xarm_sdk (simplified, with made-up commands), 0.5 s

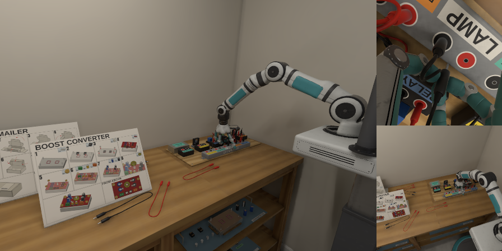R 719 24 56, 6 -17 -98, 31 94 -14, 9, tips 0 -12 132, 102 -33 138, 7 12 133, -7 9 132, -103 -34 137. Base. Camera -198 1065 570, 75 -59 -28, -61 -79 4
arm.set_servo_cartesian([718.5, 24.2, 56.0, -171.9, 6.0, 162.3])
arm.set_gripper_position(50)
arm.move_thumb(0.0, -12.1, 132.2)
arm.move_index(102.0, -33.5, 137.7)
arm.move_middle(7.4, 11.6, 133.1)
arm.move_ring(-7.4, 9.4, 131.7)
arm.move_little(-102.9, -34.1, 137.0)
base.move(0.0, 0.0, 0.0)

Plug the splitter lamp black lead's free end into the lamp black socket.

arm.set_servo_cartesian([728.7, 5.5, 132.3, -172.9, 5.9, 167.0])
arm.set_gripper_position(30)
arm.move_thumb(0.0, -10.9, 130.8)
arm.move_index(101.7, -33.4, 137.9)
arm.move_middle(6.5, 9.2, 131.0)
arm.move_ring(-7.1, 9.5, 131.0)
arm.move_little(-101.8, -32.6, 137.8)
base.move(-0.1, 0.0, 0.0)
